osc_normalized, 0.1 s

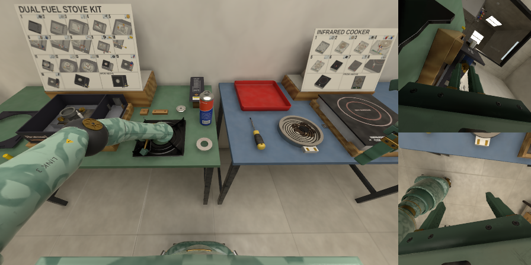R 333 -429 257, 0 0 -100, 34 -94 0, 92. L 541 364 81, -1 100 -3, -32 2 95, 16. Base. Head 0 50. Camera 152 0 546, 64 0 -76, 0 -100 0

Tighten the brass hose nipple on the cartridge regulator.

[0.000, 0.000, 0.000, 0.000, 0.000, 0.000, -0.67, 0.003, -0.045, -0.001, 0.000, 0.000, 0.000, 0.70, 0.000, 0.000, 0.000, 0.000, 0.000]
